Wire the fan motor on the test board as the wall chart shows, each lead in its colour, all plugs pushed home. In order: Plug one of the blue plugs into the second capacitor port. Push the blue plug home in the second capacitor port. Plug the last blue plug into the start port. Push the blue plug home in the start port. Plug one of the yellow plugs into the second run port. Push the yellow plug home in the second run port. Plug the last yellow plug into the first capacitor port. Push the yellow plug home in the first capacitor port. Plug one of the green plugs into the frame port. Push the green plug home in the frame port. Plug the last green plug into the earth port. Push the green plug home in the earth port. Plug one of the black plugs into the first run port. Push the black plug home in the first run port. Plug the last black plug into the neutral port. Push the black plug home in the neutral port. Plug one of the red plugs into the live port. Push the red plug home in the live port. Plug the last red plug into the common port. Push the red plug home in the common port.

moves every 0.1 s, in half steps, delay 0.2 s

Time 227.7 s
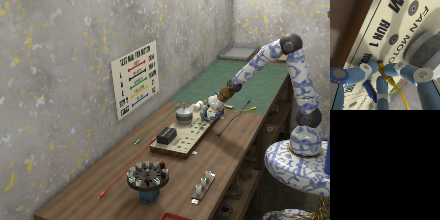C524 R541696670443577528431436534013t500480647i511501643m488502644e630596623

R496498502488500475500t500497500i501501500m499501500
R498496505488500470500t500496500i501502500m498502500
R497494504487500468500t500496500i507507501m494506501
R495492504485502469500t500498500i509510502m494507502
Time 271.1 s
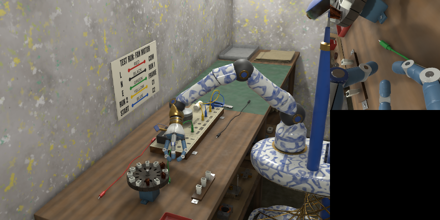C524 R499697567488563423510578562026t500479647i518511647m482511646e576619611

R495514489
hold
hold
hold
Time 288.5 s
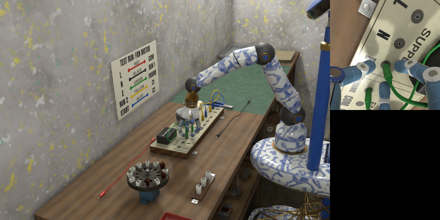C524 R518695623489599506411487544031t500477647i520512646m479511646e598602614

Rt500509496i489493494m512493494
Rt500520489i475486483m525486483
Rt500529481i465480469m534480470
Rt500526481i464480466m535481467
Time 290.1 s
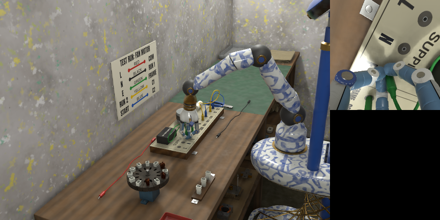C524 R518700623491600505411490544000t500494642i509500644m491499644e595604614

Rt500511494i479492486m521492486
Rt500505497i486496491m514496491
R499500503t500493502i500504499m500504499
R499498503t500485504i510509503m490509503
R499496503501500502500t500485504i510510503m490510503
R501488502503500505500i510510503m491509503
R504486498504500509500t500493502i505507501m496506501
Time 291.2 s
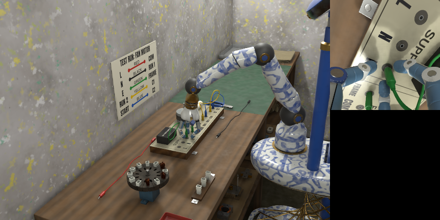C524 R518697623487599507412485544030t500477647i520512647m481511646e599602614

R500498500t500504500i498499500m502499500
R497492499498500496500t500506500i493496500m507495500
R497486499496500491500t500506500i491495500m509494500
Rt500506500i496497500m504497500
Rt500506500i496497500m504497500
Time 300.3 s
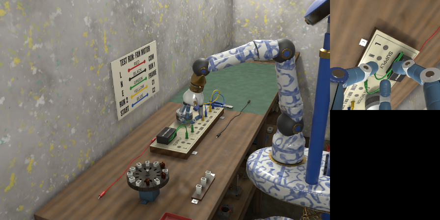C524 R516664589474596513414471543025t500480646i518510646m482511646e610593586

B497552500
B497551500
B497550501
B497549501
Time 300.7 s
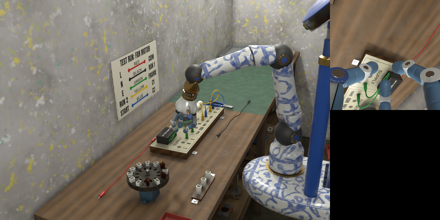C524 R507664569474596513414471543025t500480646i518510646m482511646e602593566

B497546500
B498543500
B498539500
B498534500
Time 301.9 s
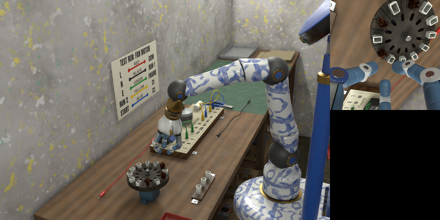C524 R493664533474596513414471542025t500480646i518510646m482511646e588593533

hold
hold
R511504519495506498500
R524510542489512496500
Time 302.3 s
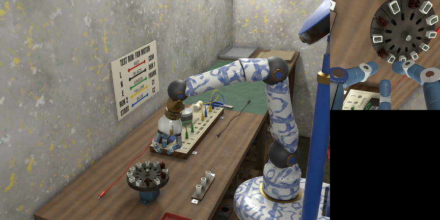C524 R493664534474596513414471542025t500480646i518510646m482511646e588593533

R541516572480524494500
R551522593470534492500
R559524605466538489500
R560524604466538489500
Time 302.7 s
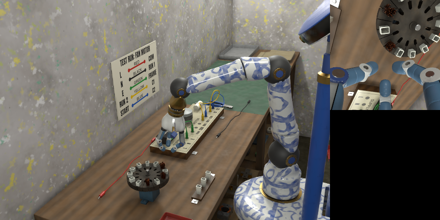C524 R499667544478597505419479556025t500480646i518510646m483511646e592593536

R564526602466538489500
R566526602465538488500
R563526601465538488500
R563528601465538488500
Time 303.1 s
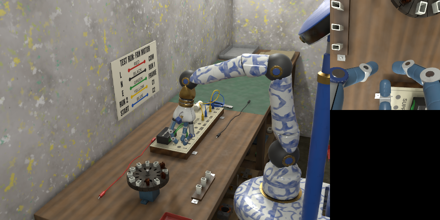C524 R512672565484598485438502578025t500480646i518511646m483511646e591593540

R564528602466538489500
R564530602468540489500
R564530602468540489500e422536564
R563532601465538488500e423548581
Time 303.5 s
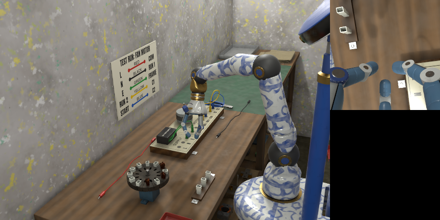C524 R526678586484592464463528589025t500480646i518511646m483511646e580596549

R563532601465538488500e436558599
R563532601466538489500
R562532599466538489500
R564534598466538489500
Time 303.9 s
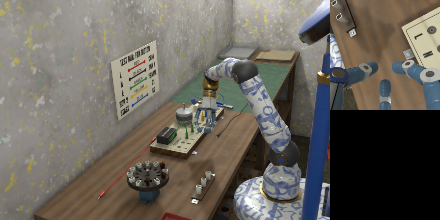C524 R539684607479582447491552585025t500480646i518511646m483511646e567608569

R564538598466538489500e530580625
R563538596466538489500e569576622
R564538598471534490500e591580614
R561536595477528493500e598586600
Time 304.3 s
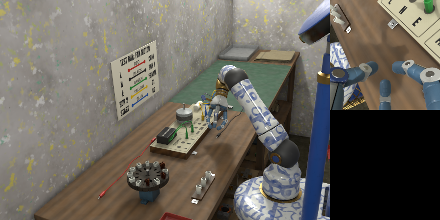C524 R552690628468569436517571568025t500480646i518511646m483511646e572625595

R548532577488518497500e592576574
R536528558496508500500e586562550
R522522538e564546532
R515516526e539532517
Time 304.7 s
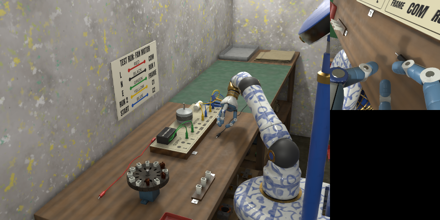C524 R563697646461561431531579553025t500480646i518511646m483511646e592642612

R506510513502502499500e519516507
hold
hold
hold
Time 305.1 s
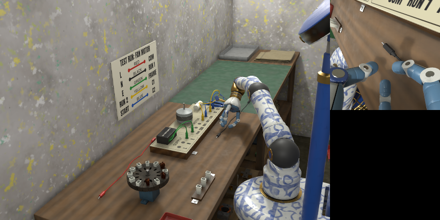C524 R566700651460561432531579553025t500480646i518511646m483511646e597646615

R488502493501504502500
R478506486500508500500
R466514474500514500500
R459522469500518500500
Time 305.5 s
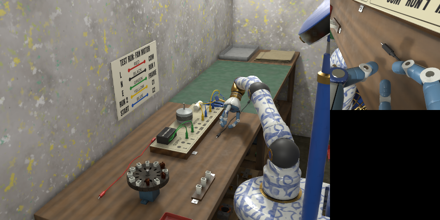C524 R564701650458561433532579552025t500480646i518511646m483511646e597643613

R466524470
R481524478502506499500
R490522485
R497516488
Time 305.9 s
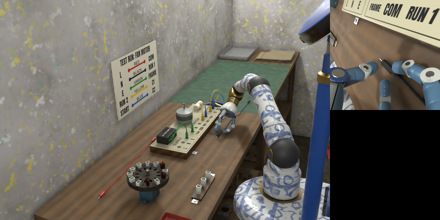C524 R557705644453561436537579549025t500480646i518511646m483511646e595636610

hold
hold
Ri501505502m498505502
Ri501506502m498505503
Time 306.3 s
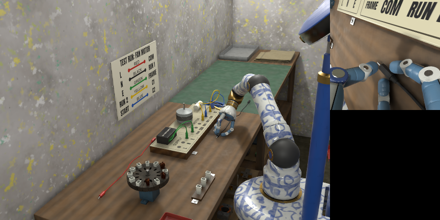C524 R557707642452562438537579549021t500480646i517506645m484507645e594635609

Ri489497500m510497500
Ri482494492m517493492
Ri484494492m515494492
Ri489499494m512498494
Ri489501496m512501495
Ri489502496
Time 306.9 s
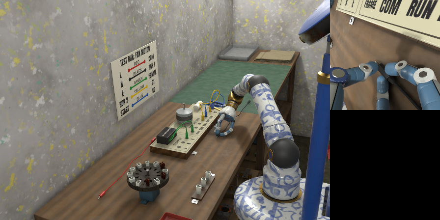C524 R556708642452562437537579549013t500480646i512502644m489502644e594635609

Rm511500495
hold
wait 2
Ri481493488m519493488
hold
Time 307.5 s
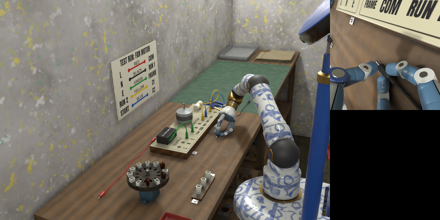C524 R556708642452562437537579549014t500480646i512503645m489503644e594635609

hold
Ri481498490m519497490
Rm518499491
hold
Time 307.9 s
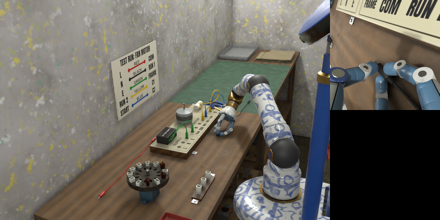C524 R556708642452562437537579549013t500480646i511499643m489500643e594635609

hold
hold
hold
R500478500501498502500
R500452500505494502500
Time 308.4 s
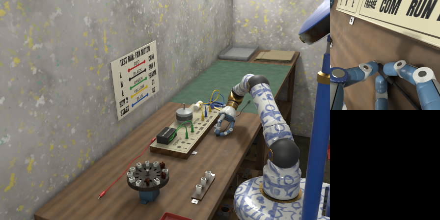C524 R556708642452562437537579549013t500480646i511500643m489500643e594635609

R503430496522484505500
R506424490537472509500
R517432479545466512500
R527448467545466512500
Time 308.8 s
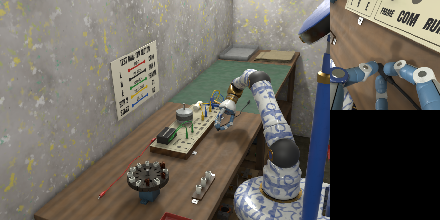C524 R557696641457569442528571564012t500480646i511500643m489500643e594626603

R538464458545466512500
R545474450545464512500
R549478448545464512500
R543476451545464512500
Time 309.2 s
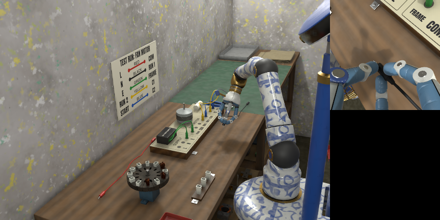C524 R565688633462583458503546589012t500480646i511500643m489500643e598608585

R528476465547466511500
R509478482547466511500
R483490510545466512500
R461500534545464512500
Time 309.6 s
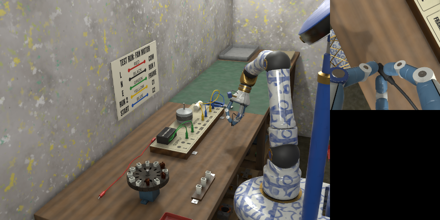C524 R571684626463591480477512597012t500480646i511500643m489500643e601597565

R451506545545464512500
R449508546548466513500
R450510548548468513500
R450510548548466513500
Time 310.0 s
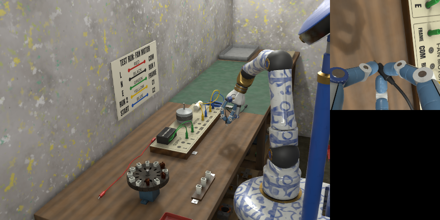C524 R562685635458591500453478586012t500480646i511500643m489500643e601596563

R450510548548466513500
R450512548549466514500
R447512552547468515500
R444514555544470514500
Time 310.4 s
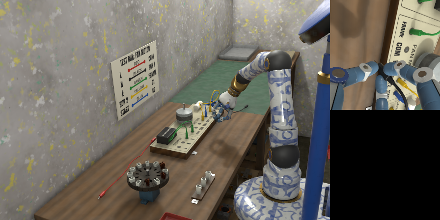C524 R551687645448584519437448558012t500480646i511500643m489500643e601597565

R445514552529480510500
R452512547513492505500
R461508539505498502500
R473506526
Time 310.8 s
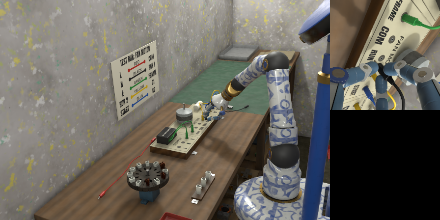C524 R540690657440576527433435536012t500480646i511500643m489500643e600601575

R486502513
hold
hold
hold
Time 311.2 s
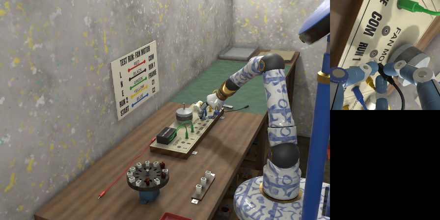C524 R536690660440575527433434535012t500480646i511500643m489500643e599603578

hold
R496504497
R494510496
R493512494497500499500
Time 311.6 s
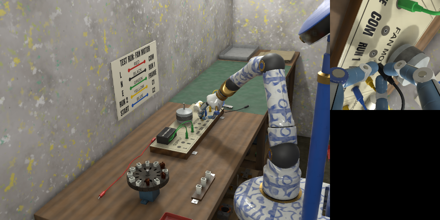C524 R536690660440575528434434535012t500480646i511500643m489500643e599603578

R494510496
R495508498
R496508502
R496508506
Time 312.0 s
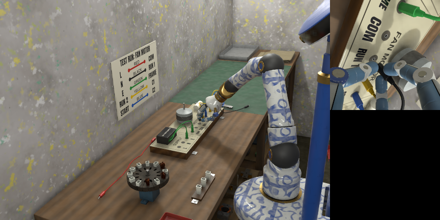C524 R535693659440575527433434536012t500480646i511500643m489500643e599604579

R497508508
R498508505
R500506500
R501506497
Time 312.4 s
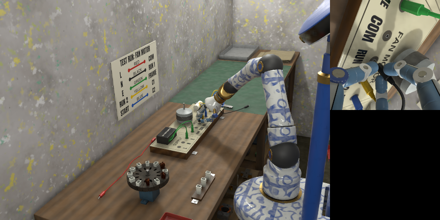C524 R534695660440575527433434536012t500480646i511500643m489500643e598605581

R503508496
hold
hold
hold
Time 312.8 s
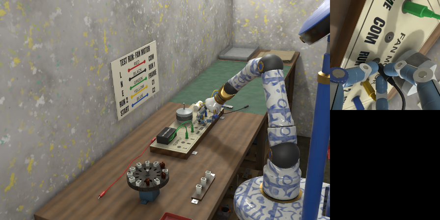C524 R535695660440575527434434536012t500480647i511501643m489500644e599605581

R497508499
R496514497
R496516497
R499514498
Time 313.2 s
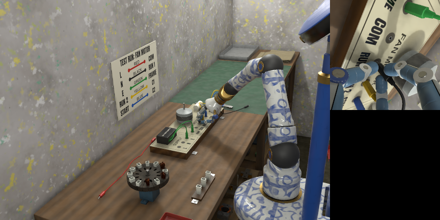C524 R534696660440575527433434536012t500480646i511501643m488501644e599605581

R497512499
hold
hold
R497504499497498495500i490498496m510498496
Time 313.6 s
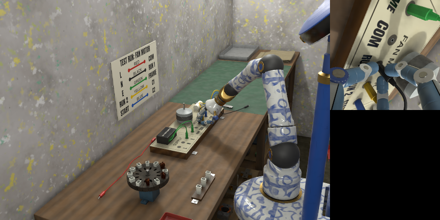C524 R535697660440575527434434536012t500480646i510502643m488502644e599605582

R498498501494498487500i499500500m501500500
R496498502491500482500t500499500i501500500m499500500
R496500502490500478500t500498500i501501500m499501500
R496500502490500474500t500497500i501501500m499501500
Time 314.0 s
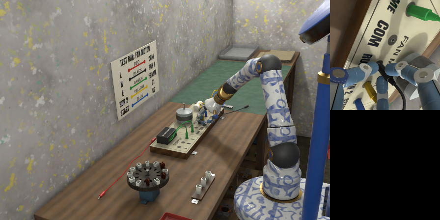C524 R535696660445580524429440537015t500480646i512502644m487502645e595605581

R496498502488500470500t500497500i502502500m498502500
R496494502487500468500t500497500i507506501m493507501
R495492503486500467500i507508501m493508501
R493490503488500466500i506507502m493508502
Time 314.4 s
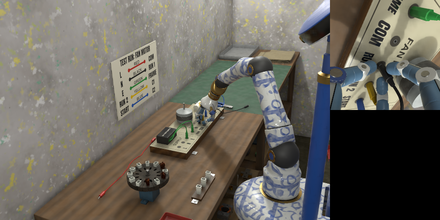C524 R534696660462591516419458541021t500476646i515505644m484504645e586607581

R493490503489500468500m495507502
R495492504491500476500m496506501
R499494503494500483500m497504501
R500498500498500490500
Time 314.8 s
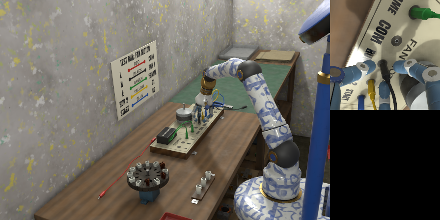C524 R534694660482598508412480544033t500475646i520511646m478513647e577612585

hold
Rm501499500
Rm502498499
R498498501t500502500i498499500
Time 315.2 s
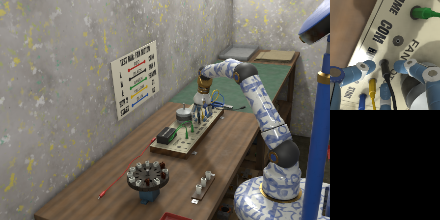C524 R534694660486599507412484544034t500475646i520512646m477514647e576614585

R496498502497500495500t500508500i494497501m507495500
R496500500495500489500t500512500i490495500m510494500
R497502499496500491500t500511500i491495500m510494500
Rt500505500i495497500m505497500
Rt500502500i497498500m505497500
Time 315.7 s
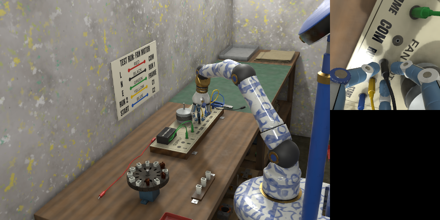C524 R533694660491599505411490545015t500486647i513508647m485509647e573616587

Rt500507497i490494495m509495496
Rt500511494i486491491m513492492
Rt500512494i486491491m513493492
R498502501t500511495i487492492m512493493
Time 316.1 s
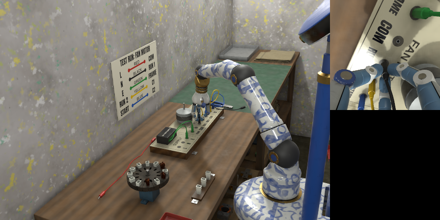C524 R533694660491599505411490545008t500489646i510506647m489506646e573616587

R498504501t500510495
R500508500498498501500t500509496i488493493m510494494
R500514500m511494494
R500518500t500510495i487492492m512493493
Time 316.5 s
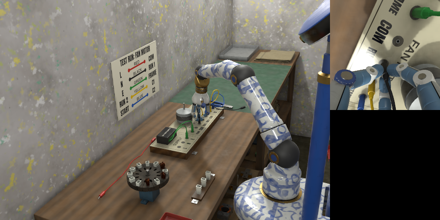C524 R533694660491599505411490544007t500489646i510506646m490506646e573616587

R500522500
R500524500
R498520501t500511495i485491491m513492492
R498518501t500512494i484490490m514491491
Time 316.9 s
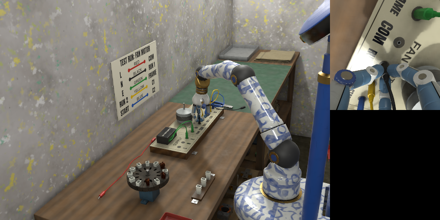C524 R533696660491599504411490544007t500489646i510507646m490506646e573617587

Rt500513494i483489490m515491491
Ri483489489
Rt500513493m516491490
R498516501m515491490
R498512501t500508496i488492493m510494494
R498506501t500497499i499499498m500499499
R498502501t500490501i507503500m493504501
R500498500t500490501i508504501m492504501
R502490499503500505500t500492501i509505501m492505501
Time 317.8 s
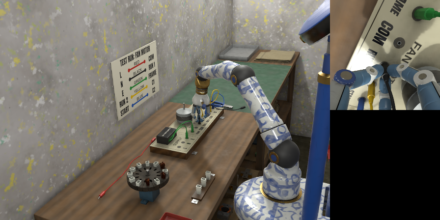C524 R533696660491599504411490544009t500487645i511507646m489506645e573617587

R505480497506500513500t500497500i504502501m494504501
R520472491510500522500m496503501
R533462486513500527500t500501500
R542444482510498517500m500500501
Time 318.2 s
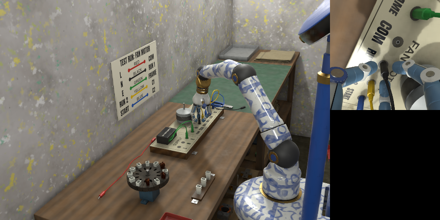C524 R534694660485599507411483543028t500478646i519511647m481511646e578612584

R546432485506492499500m502499500
R548428493506480480500m503498500
R552434506506468466500
R551458529507462459500
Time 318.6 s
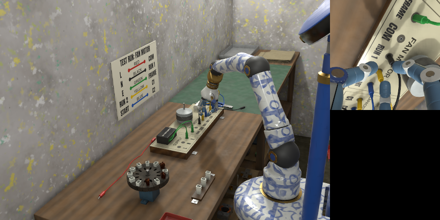C524 R543682657477596513411474538027t500479646i518511647m480512647e586604575

R550486549508460456500
R548506559510460455500
R547516562511460457500
R548522564511460457500
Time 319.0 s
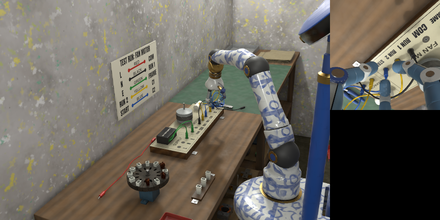C524 R554674664501599516401499511026t500479646i518511647m482510647e582608580

R546526565511460457500
R545528563511460457500
R547530562513460456500
R547530562513460456500
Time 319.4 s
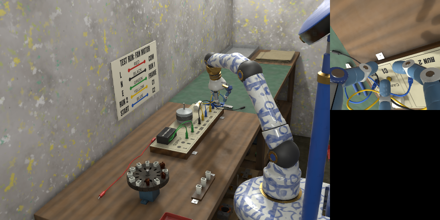C524 R564679677524593527406529483026t500479646i518511647m482510647e578614586

R544530561513460456500
R545532563513460456500
R547534562511460457500
R547536562512458459500
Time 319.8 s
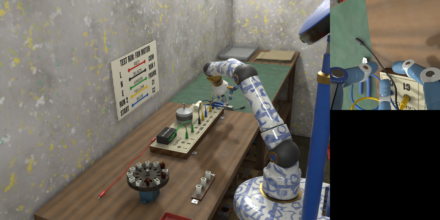C524 R575685690540581543427557462026t500479646i518511647m482510647e575618590

R546538560512460461500
R541538554509472472500
R533536546506486484500
R525532535504494494500
